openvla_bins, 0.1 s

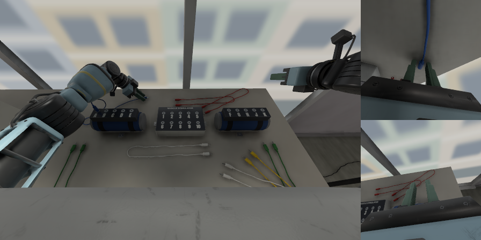R 353 -156 431, -6 -32 95, 100 -7 4, 25. L -218 -134 701, 49 41 77, -24 -79 56, 25. Base. Head 0 54. Camera 1304, 0 -59 -81

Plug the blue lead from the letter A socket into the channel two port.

128 128 128 128 128 128 57 128 128 128 128 128 128 5 128 128 128 128 128
